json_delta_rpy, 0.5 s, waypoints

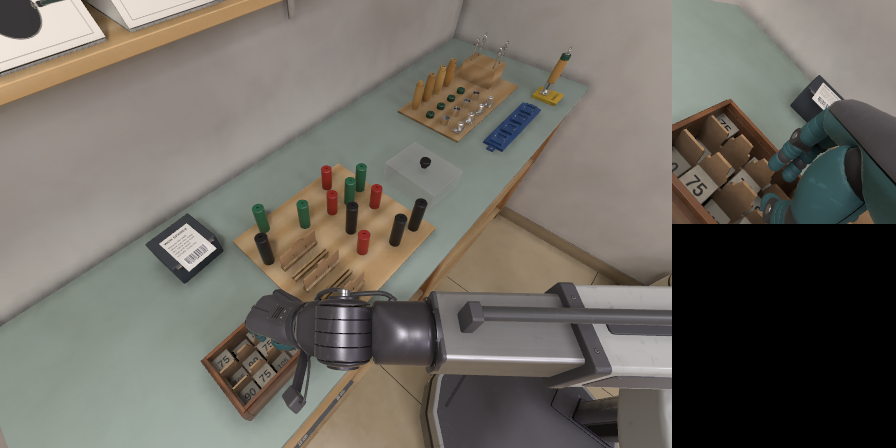R 628 438 975, 8 4 -100, 97 22 9, 19, tips 15 30 122, 24 65 123, 7 65 123, -8 31 78, -18 32 70. Base. Camera 438 480 1538, 39 -43 -81, -74 -67 0

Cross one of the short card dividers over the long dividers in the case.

{"arm": {"position": {"x": -12.7, "y": -111.8, "z": 26.1}, "rotation": {"roll": -1.5, "pitch": 2.5, "yaw": -6.8}, "grip": 0.22, "thumb": {"thumb_x": 0.1, "thumb_y": -0.5, "thumb_z": 0.2}, "index": {"index_x": 0.1, "index_y": -0.3, "index_z": 0.0}, "middle": {"middle_x": -0.1, "middle_y": 0.7, "middle_z": 0.1}, "ring": {"ring_x": -0.3, "ring_y": 0.1, "ring_z": -0.9}, "little": {"little_x": 0.0, "little_y": 0.0, "little_z": 1.3}}, "base": {"forward": 0.1, "left": -0.1, "turn_left": 0.0}}
